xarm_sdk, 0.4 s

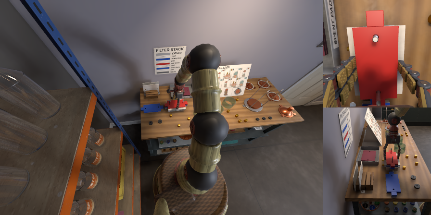R 582 -167 71, -1 0 -100, -98 22 1, 81. Base. Camera 46 165 925, 52 -19 -83, -34 -94 0
arm.set_servo_cartesian([581.5, -167.0, 70.8, 179.6, 0.0, -102.8])
arm.set_gripper_position(524)
base.move(0.0, 0.0, 0.0)

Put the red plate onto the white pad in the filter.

arm.set_servo_cartesian([581.3, -167.0, 71.0, 179.7, -0.1, -102.7])
arm.set_gripper_position(609)
